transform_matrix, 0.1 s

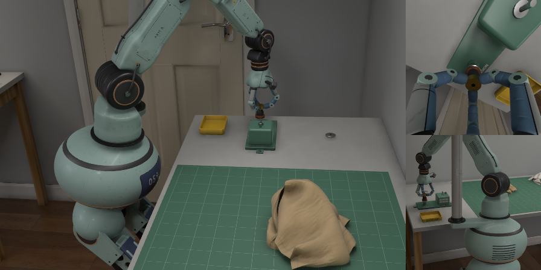R 305 362 859, 0 0 -100, -97 -23 0, 22, tips 0 -19 131, 16 10 132, -17 8 132. Base. Camera 670 -1220 1549, -31 84 -44, 95 32 -5
matrix: 0.232 -0.973 0.001 0.305 -0.973 -0.232 0.004 0.362 -0.004 -0.002 -1.000 0.859; gripper: 0.022; thumb: 0.000 -0.019 0.131; index: 0.016 0.010 0.132; middle: -0.017 0.008 0.132
base: 0.000 0.000 0.000

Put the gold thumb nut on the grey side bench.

matrix: 0.572 -0.820 -0.001 0.305 -0.820 -0.572 0.004 0.362 -0.004 -0.002 -1.000 0.860; gripper: 0.007; thumb: 0.000 -0.016 0.129; index: 0.009 0.005 0.128; middle: -0.009 0.006 0.128
